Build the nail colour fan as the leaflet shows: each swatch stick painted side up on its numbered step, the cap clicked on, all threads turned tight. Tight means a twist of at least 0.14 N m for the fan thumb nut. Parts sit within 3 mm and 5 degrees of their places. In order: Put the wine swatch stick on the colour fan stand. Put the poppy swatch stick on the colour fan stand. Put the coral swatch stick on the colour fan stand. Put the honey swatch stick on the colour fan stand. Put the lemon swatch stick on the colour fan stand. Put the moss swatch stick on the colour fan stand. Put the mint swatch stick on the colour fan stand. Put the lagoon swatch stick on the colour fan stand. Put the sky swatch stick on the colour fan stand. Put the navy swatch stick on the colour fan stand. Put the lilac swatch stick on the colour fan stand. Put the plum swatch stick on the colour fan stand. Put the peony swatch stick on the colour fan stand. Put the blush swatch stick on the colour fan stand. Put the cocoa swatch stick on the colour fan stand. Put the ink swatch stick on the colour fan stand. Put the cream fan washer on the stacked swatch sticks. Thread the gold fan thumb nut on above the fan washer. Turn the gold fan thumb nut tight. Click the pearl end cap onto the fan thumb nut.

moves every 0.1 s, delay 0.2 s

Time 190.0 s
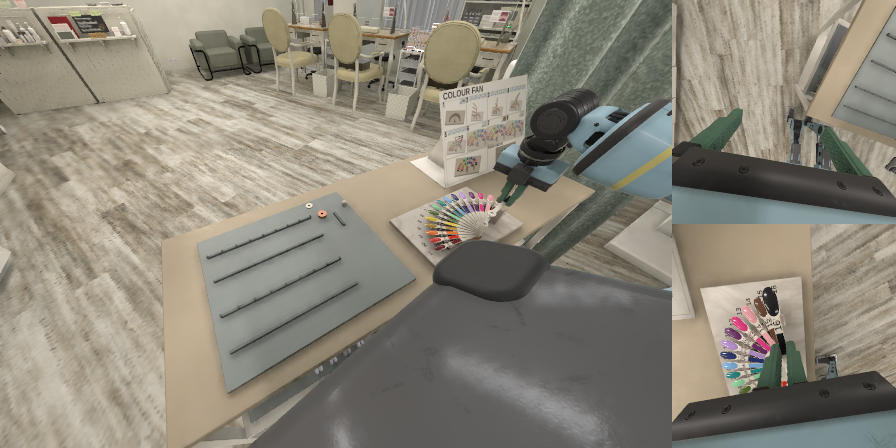C547 R609595355510599507558500419009e638551284 L400550242500600500580500560110e379522173 E463547

R500516499
R500514499e500503499
R500510500e500504499
R500506500498500503500
R500504500496500505500
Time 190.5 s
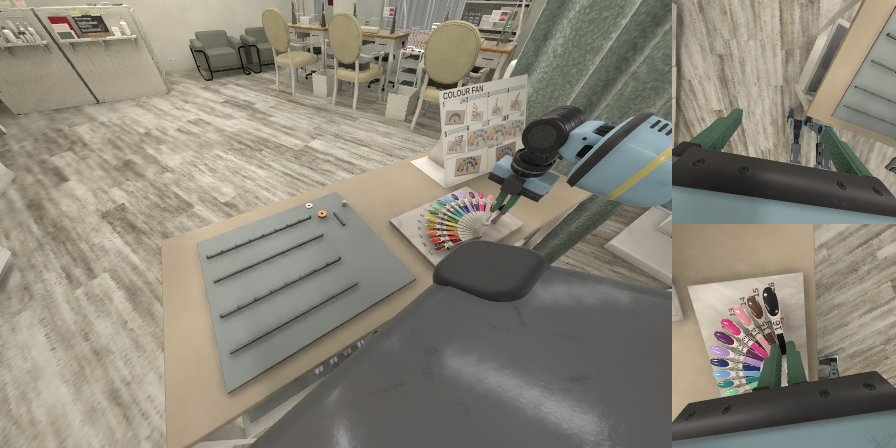C547 R609603355510599507558500419009e638552283 L400550241500600500580500561110e379522173 E463547

R500504501495500506500
R500503501496500506500
R500502500498500504500
hold
hold
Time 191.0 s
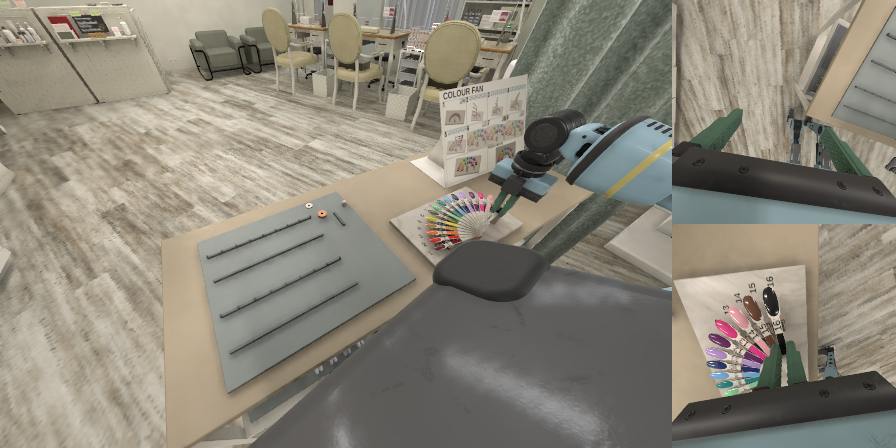C547 R609605355500600500558500419009e638552284 L400550242500600500580500560110e379522173 E463547

R500500500500500500515
hold
hold
hold
R500499500
R500493500
